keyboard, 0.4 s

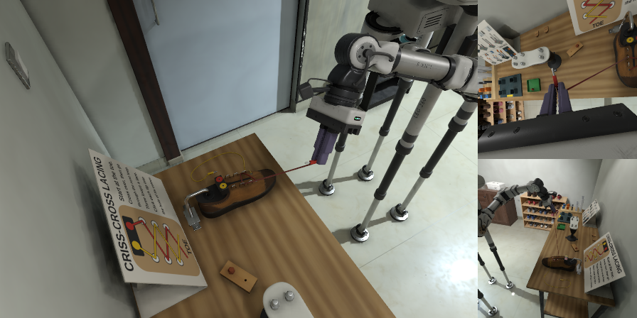R 143 551 438, -28 82 -50, -51 31 80, 6. Camera 1734, -4 78 63, 100 6 0

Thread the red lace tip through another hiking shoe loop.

> r2 k1 x6
